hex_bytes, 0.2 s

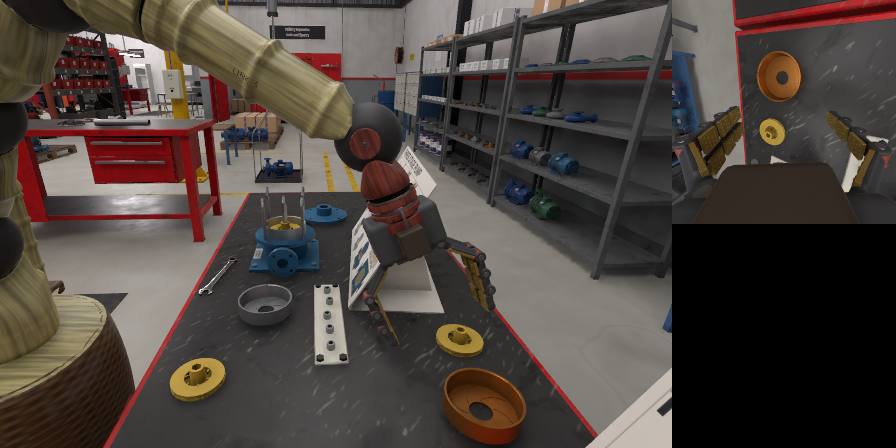R 148 319 443, 39 92 -4, -91 38 -14, 127. Camera 435, 0 36 93, 100 -1 0

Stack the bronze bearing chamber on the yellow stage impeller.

94B72A9486577AB856094
